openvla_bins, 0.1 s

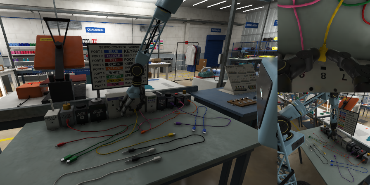R -26 110 896, -8 89 44, -91 12 -39, 9, tips 0 -19 175, 30 94 176, 0 13 176, -30 95 176. Camera 451, -1 -95 -30

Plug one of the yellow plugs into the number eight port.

125 130 134 129 127 127 0 128 128 128 128 128 128 128 128 128 128 128 128
